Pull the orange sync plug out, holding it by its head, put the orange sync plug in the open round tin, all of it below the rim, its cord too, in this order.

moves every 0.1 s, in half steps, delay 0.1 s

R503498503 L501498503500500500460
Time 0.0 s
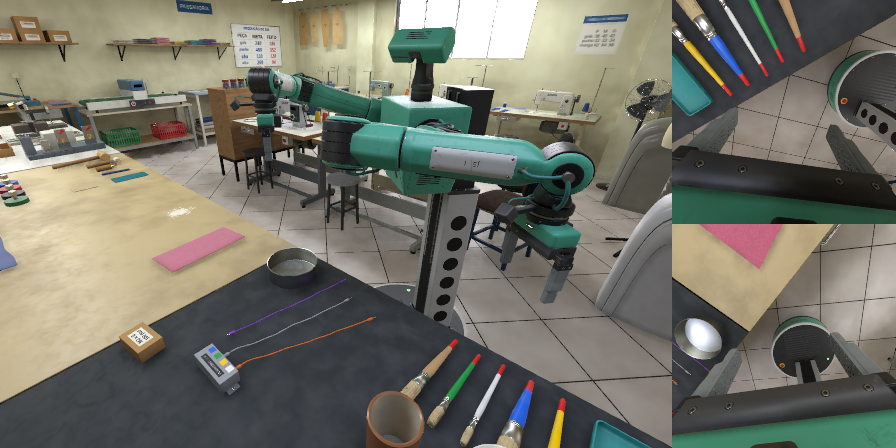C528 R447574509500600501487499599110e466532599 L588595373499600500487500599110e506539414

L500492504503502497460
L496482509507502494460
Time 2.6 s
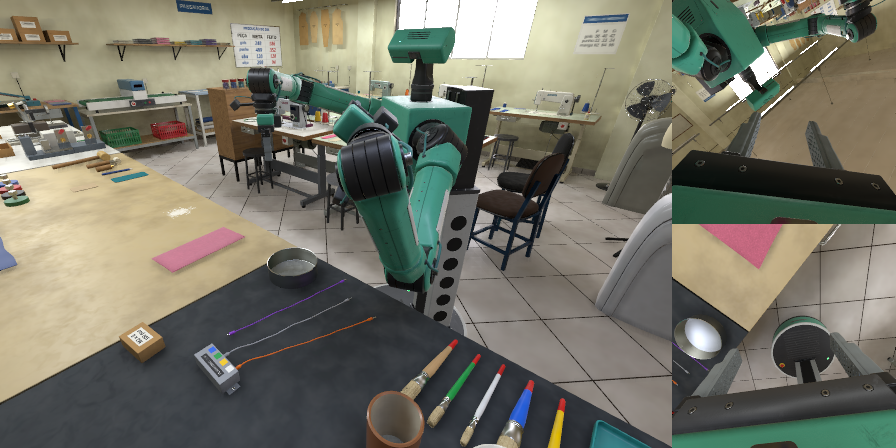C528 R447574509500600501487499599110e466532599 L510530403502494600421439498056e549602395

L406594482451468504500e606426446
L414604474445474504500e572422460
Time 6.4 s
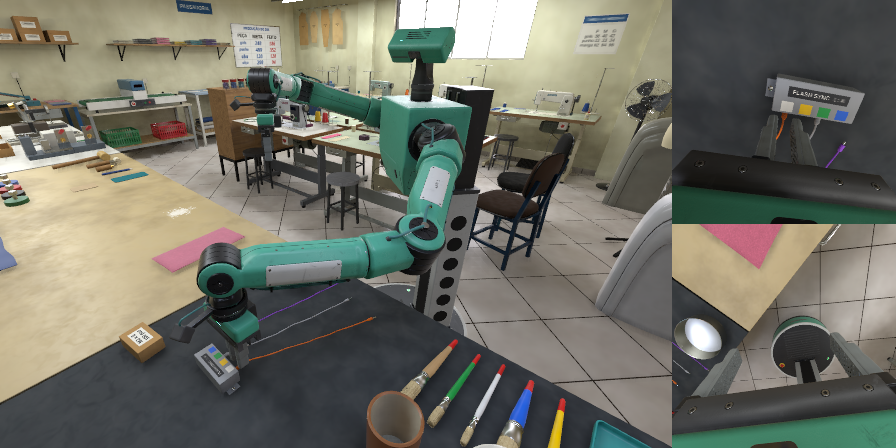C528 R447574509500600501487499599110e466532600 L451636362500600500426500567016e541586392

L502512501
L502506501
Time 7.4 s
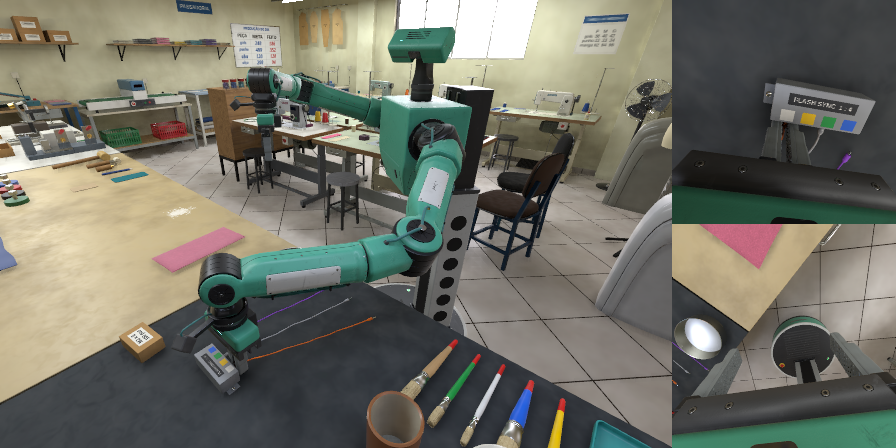C528 R447574509500600501487499599110e466532599 L451640362500600500426500567006e540587392

L501496503
hold
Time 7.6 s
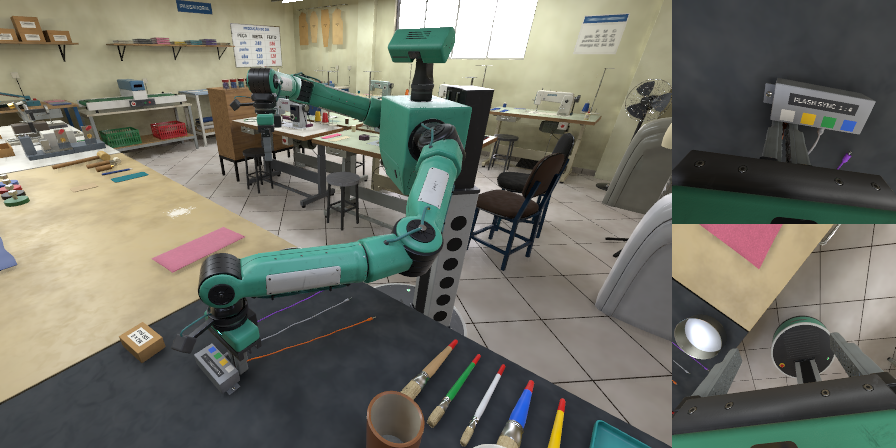C528 R447574509500600501487499599110e466532599 L451640362501600500426500567006e540587392

hold
L503496503
L504496506
L505496509
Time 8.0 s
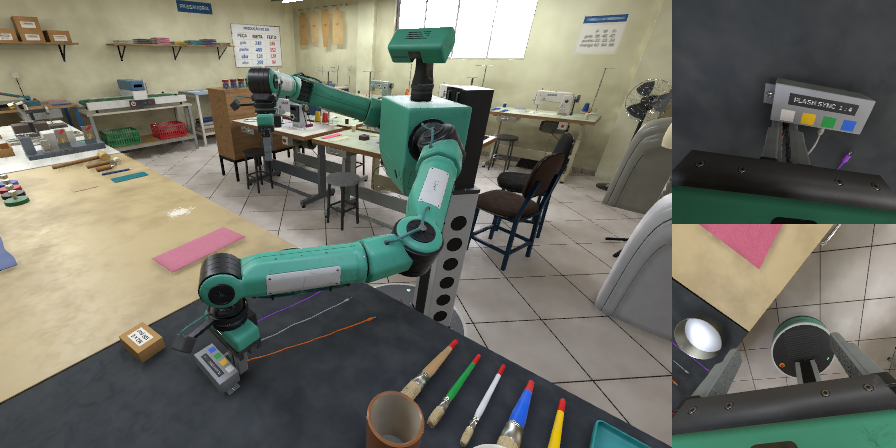C528 R447574509500600501487499599110e466532600 L451640362500600500426500567006e540587392

R503498503 L508496512
L511496515
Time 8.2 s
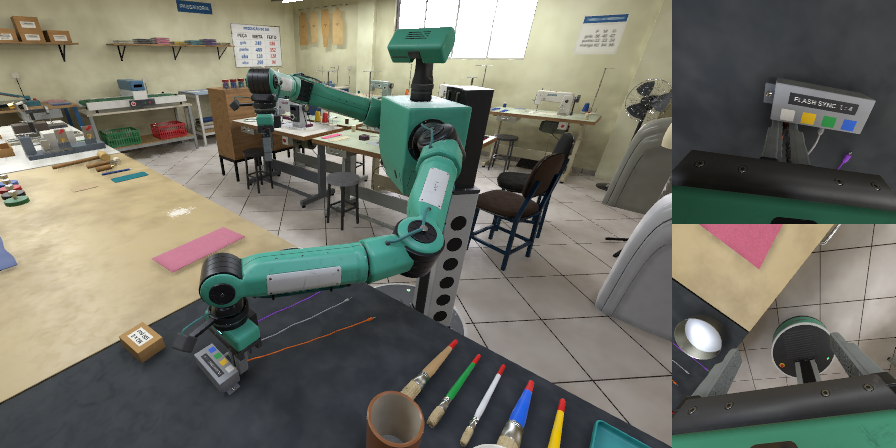C528 R447574509500600501487499599110e466532600 L452640362500600500426500567006e541587392

L513494516
L512486513
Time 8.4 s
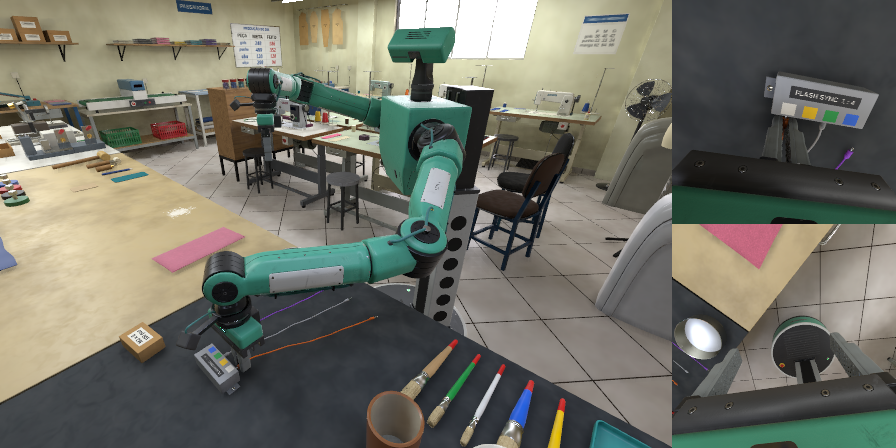C528 R447574509500600501487499599110e466532600 L453640364500600500426500567006e543587391

L513476512
L513456510
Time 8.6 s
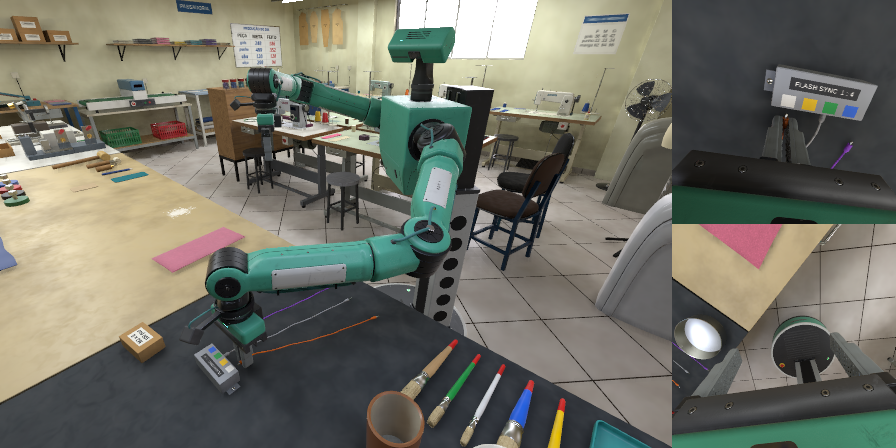C528 R447574509500600501487499599110e466532600 L454638365500600500426500567006e544586390

L516434513
L532418517
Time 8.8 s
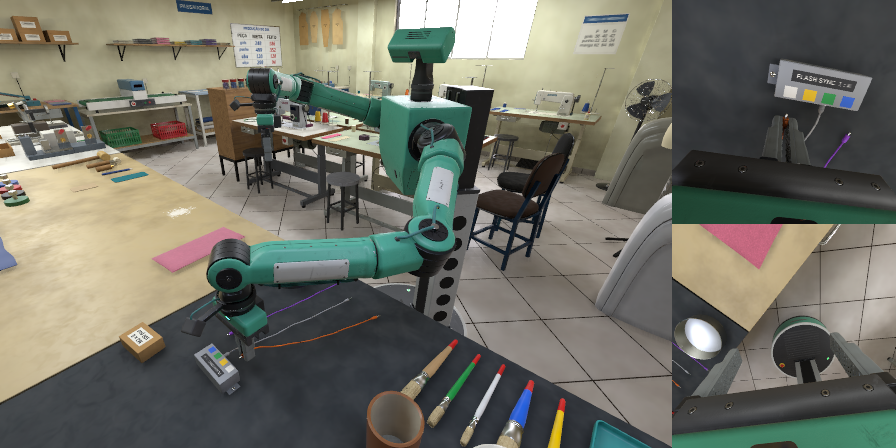C528 R447574509500600501487499599110e466532599 L455631366500600500426500567006e546584389

L550408525
L570406530
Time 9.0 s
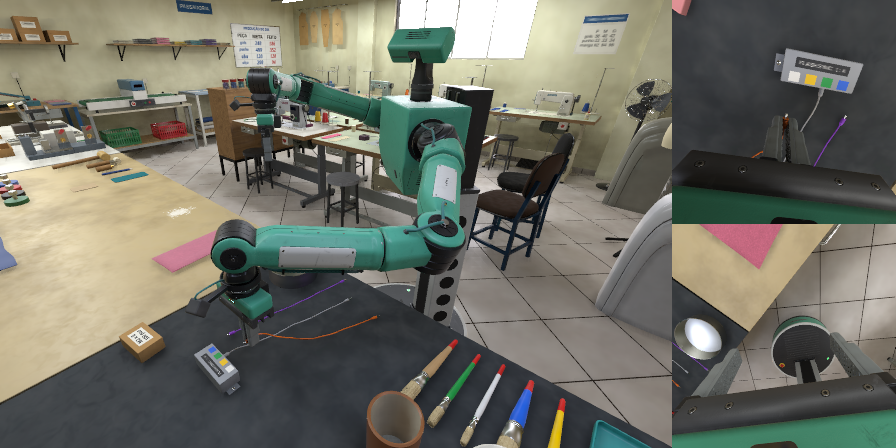C528 R447574509500600501487499599110e466532599 L459624367500600500426500567006e549582388

L584406538
L591406541
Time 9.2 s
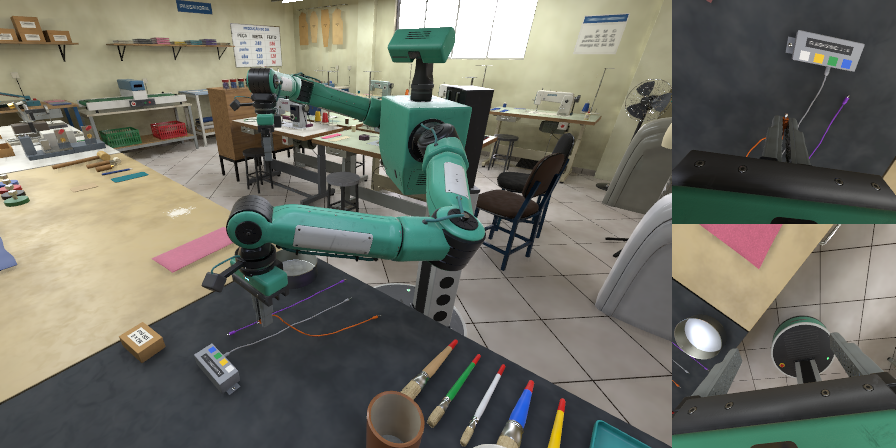C528 R447574509500600501487499599110e466532599 L467614370500600499426500567006e556578385

L593406542
L595404542
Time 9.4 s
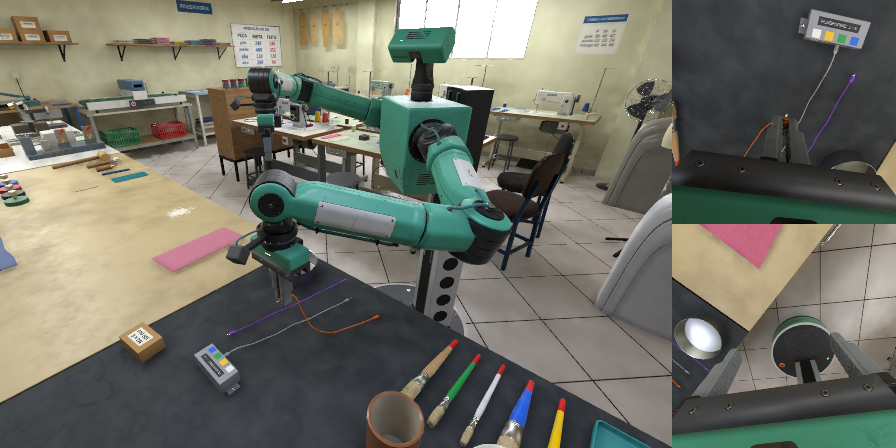C528 R447574509500600501487499599110e466532599 L479602376500600499426500567006e570570382

L595404542
L595404542
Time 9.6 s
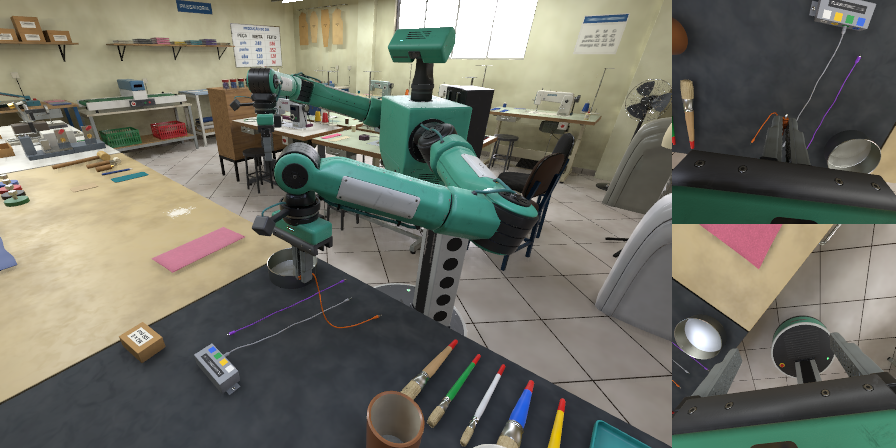C528 R447574509500600501487499599110e466532599 L489592380500600499426500567006e579564381

L594404544
L592406545
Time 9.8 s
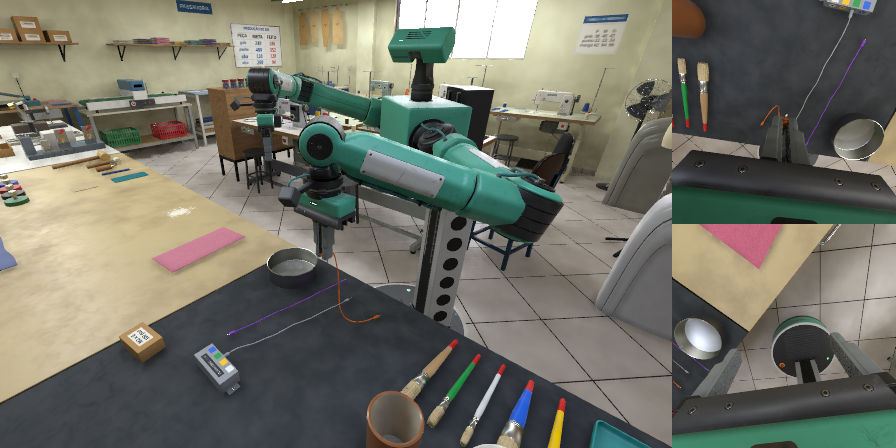C528 R447574509500600501487499599110e466532599 L496584383500600499426500567006e583561381

L585408545
L565420543e535466510
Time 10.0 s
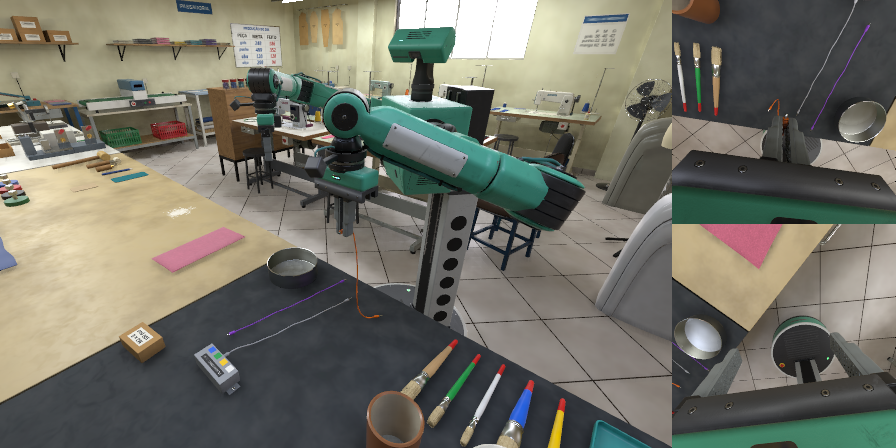C528 R447574509500600501487499599110e466532599 L508572388500600499426500567006e594554383

L542434541e527458509
L527442539e518450509
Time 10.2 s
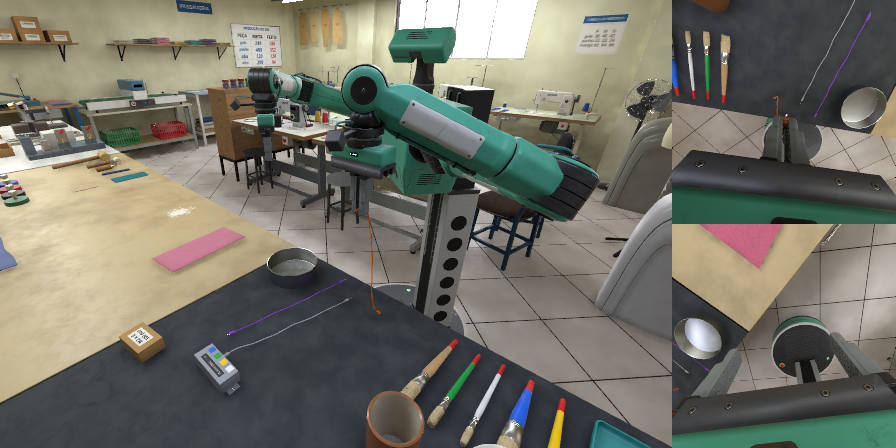C528 R447574509500600501487499599110e466532599 L513565392500600500426500567006e597549384

L513444544e501452507
L499444551e492440510
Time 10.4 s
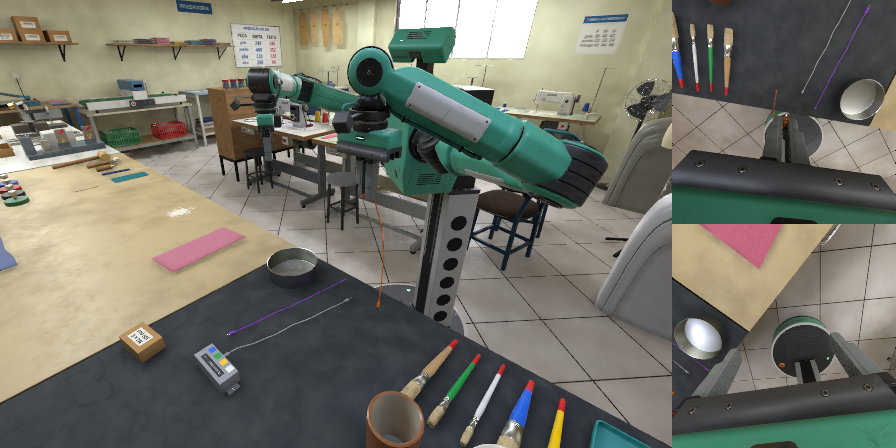C528 R447574509500600501487499599110e466532599 L514561395500600500426500567006e598546385

L479454552e496406522
L460462551e493372538
